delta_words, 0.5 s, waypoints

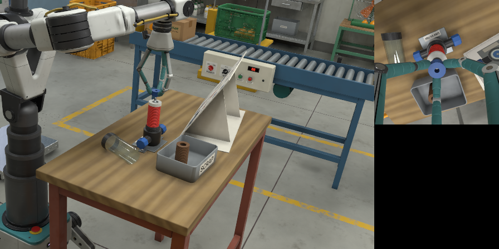R -44 505 1342, 0 100 0, 98 0 21, 24, tips 0 -18 198, 16 9 199, -16 9 199. Camera 704, 5 41 91, 99 -12 0

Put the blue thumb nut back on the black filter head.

R down 12 close 15t500514496i482489492m518489493
